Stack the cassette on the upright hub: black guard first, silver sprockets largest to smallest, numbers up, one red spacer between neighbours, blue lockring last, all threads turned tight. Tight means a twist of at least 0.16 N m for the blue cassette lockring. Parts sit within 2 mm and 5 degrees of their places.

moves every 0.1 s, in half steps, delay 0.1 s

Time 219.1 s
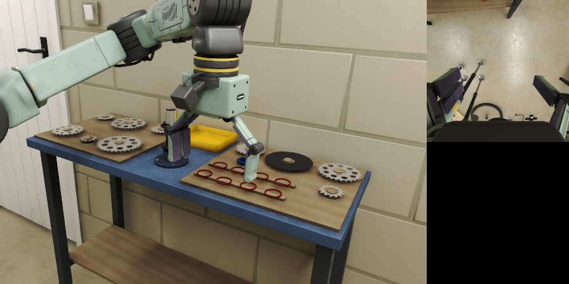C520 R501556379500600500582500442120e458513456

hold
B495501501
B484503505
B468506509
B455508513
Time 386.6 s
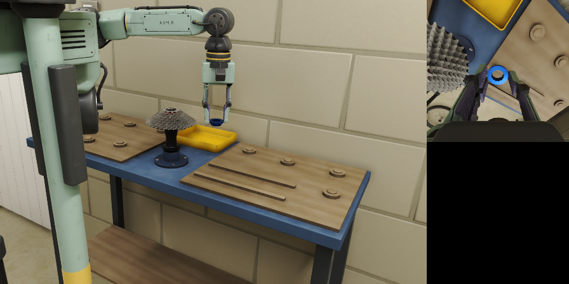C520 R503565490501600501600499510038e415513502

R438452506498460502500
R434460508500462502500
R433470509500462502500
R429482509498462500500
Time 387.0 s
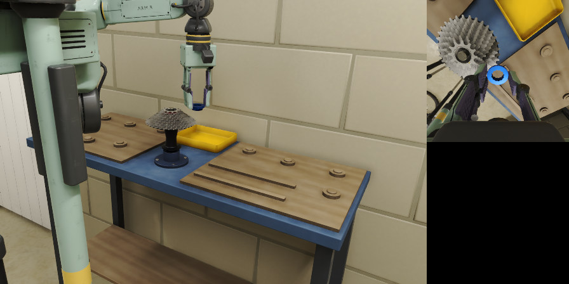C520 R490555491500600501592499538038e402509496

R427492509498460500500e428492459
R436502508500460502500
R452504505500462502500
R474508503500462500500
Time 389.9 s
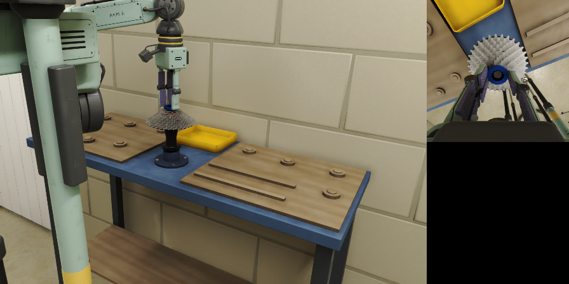C520 R473558493500600500547500412038e385517491

R500502500500610500500e498502500
R500502500500612500500e502504502
R500502500500612500500e498494496
R500502500500614500500e500500500
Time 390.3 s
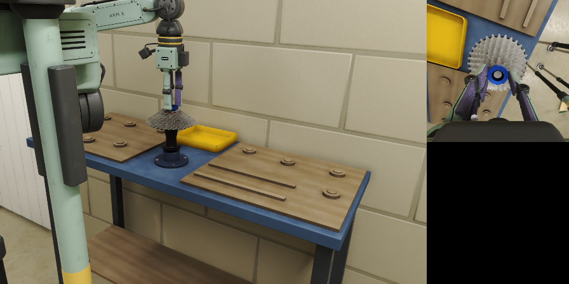C520 R473558493500600500467500406038e385518492

R500502500500610500500e502502502
R500500500500614500500e500500500
R500500500500612500500e500504502
R500500500500612500500e500500500
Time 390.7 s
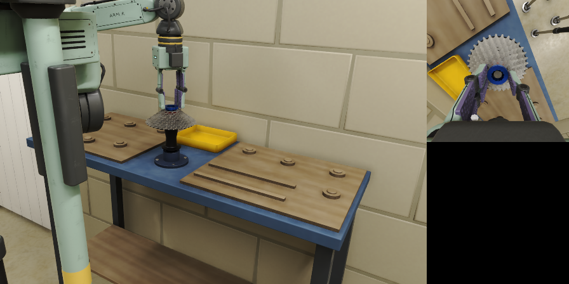C520 R473558493500600500408500460038e385517491

R500500500500612500500e498492496
R500500500500610500500e500500500
R500500500500610500500e500500500
R500500500500612500500e505514508
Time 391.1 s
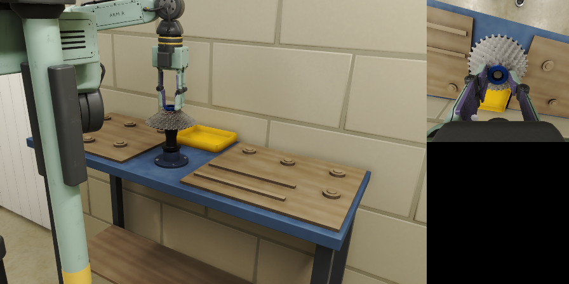C520 R473558493500600500409500541038e385517491

R500500500500614500500e507526513
R500500500500606500500e503516508
R500500500500566500500
Re498498498
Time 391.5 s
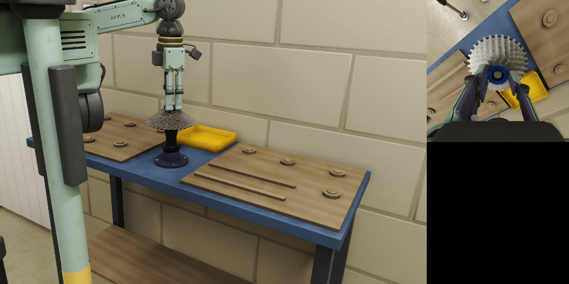C520 R473558493500600500467500594038e386521493

hold
R500500500500500500500
R500500500500500500510
R500500500500500500508
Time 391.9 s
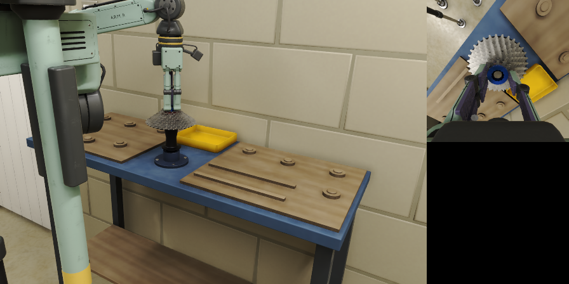C520 R473558493500600500477500597038e386520493

hold
hold
R500500500500492500500
R500500500500454500500e493476489
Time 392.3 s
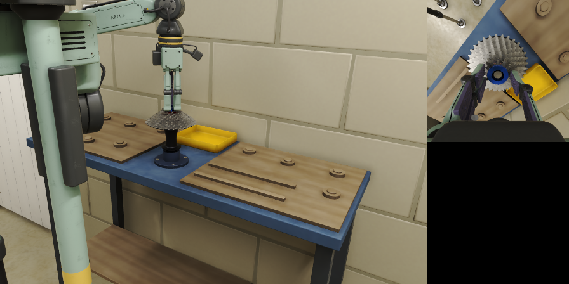C520 R473558493500600500477500597046e386520493

R500500500500412500500e488454477
R500500500500394500500e489442469
R500500500500390500500
R500500500500388500500e494476484
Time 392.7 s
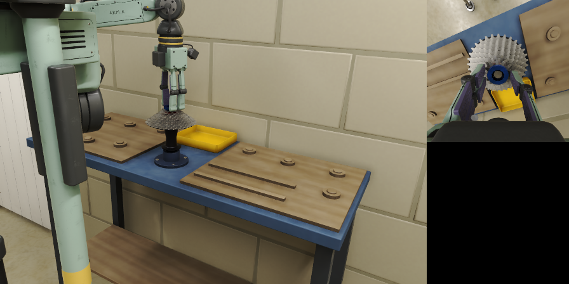C520 R473558493500600500430500572046e384512489

R500500500500386498500e498496496
R500500500500390500500e498502500
R500500500500386500500e500500500
R500500500500388500500e500508504
